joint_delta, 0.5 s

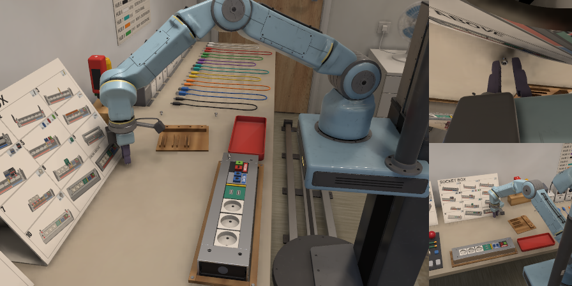R joints -14 58 15 70 -34 63 -14, 657 240 874, 0 0 -100, 50 -87 0, 19. Torso joints 536. Base. Camera 332 1052 1405, 10 -86 -50, -99 -12 1

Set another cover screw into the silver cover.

R501501500498500501498481 B500500500
